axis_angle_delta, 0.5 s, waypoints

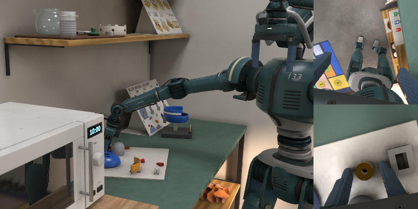R 426 -718 25, 19 -19 -96, -69 -73 0, 45. L 333 118 508, 0 0 -100, 0 -100 0, 110. Base. Camera 1262 796 619, -59 -78 -21, -80 60 2

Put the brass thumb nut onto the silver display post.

right position: 0.1 -0.9 -0.1; gripper: 0.1
left position: 0.0 0.0 0.0
